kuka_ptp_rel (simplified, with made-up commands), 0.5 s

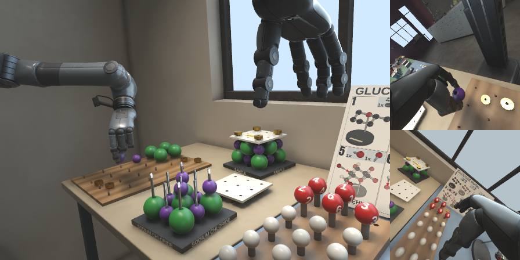R joints -5 135 -15 134 65 -21 72, 502 -340 293, 0 0 -100, 100 0 0, 96, tips 17 -13 122, 29 106 123, 6 107 125, -18 107 121. L joints 35 62 -47 107 104 -77 -79, 448 182 111, 0 0 -100, 49 87 0, 14, tips 16 -25 123, 25 -66 125, 6 -45 63, -14 -43 56. Torso joints 735. Base. Camera 174 -570 329, 57 80 -20, 80 -59 -8

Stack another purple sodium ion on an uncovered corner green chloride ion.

R: PTP_REL {A1 0.31, A2 0.14, A3 -0.26, A4 0.12, A5 0.10, A6 0.08, A7 -0.02}
L: PTP_REL {A1 8.76, A2 -12.14, A3 -5.67, A4 1.98, A5 -6.44, A6 1.71, A7 15.73}
L: GRIP(0.0)
